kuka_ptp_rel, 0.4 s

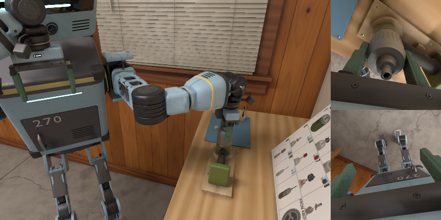R joints 136 6 -59 102 -59 115 -71, 299 2 370, 0 0 -100, 0 -100 0, 110. L joints 119 -5 89 104 86 91 149, 373 561 119, 0 0 -100, 93 -38 0, 56. Torso joints 425. Base. Camera 930 72 615, -80 35 -48, 40 92 -1

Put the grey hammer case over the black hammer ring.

L: PTP_REL {A1 0.08, A2 -0.01, A3 0.08, A4 0.00, A5 -0.08, A6 -0.09, A7 -6.08}
L: GRIP(50.4)
